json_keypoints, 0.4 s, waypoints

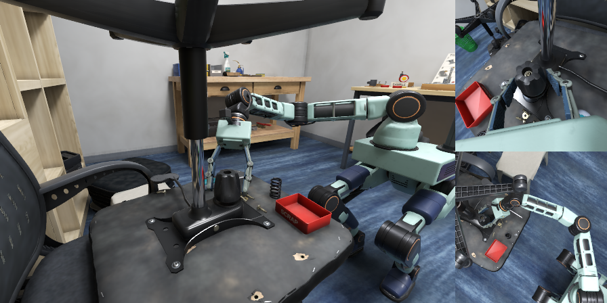R 708 -46 623, 45 58 -68, 80 -60 2, 77. Base. Camera 942 390 886, -45 -83 -33, -88 47 0
{"arm": {"points": [654.2, -115.9, 704.6, 669.4, -17.5, 622.0, 746.9, -75.4, 623.9]}, "base": [0.0, 0.0, 0.000]}

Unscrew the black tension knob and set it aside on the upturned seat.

{"arm": {"points": [624.4, -84.3, 700.9, 683.6, -1.1, 621.4, 727.9, -87.0, 623.2]}, "base": [-0.2, 0.1, 0.000]}
